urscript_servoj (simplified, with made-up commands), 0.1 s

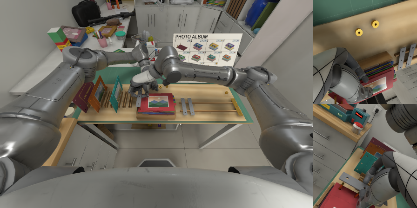R joints 65 38 -61 125 78 -57 8, 464 86 123, -9 13 -99, 1 99 13, 6, tips 17 36 122, 19 67 124, 7 49 68, -11 47 60. L joints 81 27 -100 47 -31 99 -132, 549 -2 102, -92 -38 1, 1 2 100, 5, tips 16 -36 134, 17 -66 135, 7 -47 80, -11 -43 71. Torso joints 621. Base. Head 0 55. Camera 129 0 540, 57 0 -82, 0 -100 0
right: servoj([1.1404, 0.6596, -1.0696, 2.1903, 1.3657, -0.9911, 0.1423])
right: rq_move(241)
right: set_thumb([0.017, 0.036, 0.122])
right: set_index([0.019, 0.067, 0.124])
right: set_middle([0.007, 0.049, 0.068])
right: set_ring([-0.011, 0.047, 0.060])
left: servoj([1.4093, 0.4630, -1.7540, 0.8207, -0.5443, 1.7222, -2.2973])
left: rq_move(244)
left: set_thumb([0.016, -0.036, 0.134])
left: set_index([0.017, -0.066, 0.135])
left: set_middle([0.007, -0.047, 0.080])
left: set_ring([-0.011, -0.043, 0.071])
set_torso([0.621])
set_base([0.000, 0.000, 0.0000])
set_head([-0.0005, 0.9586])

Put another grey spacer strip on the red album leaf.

right: servoj([1.1254, 0.6622, -1.0695, 2.1921, 1.3621, -0.9784, 0.1282])
right: rq_move(255)
right: set_thumb([0.018, 0.043, 0.120])
right: set_index([0.020, 0.058, 0.120])
right: set_middle([0.007, 0.048, 0.068])
right: set_ring([-0.011, 0.046, 0.060])
set_base([0.000, 0.000, 0.0002])
set_head([-0.0009, 0.9576])
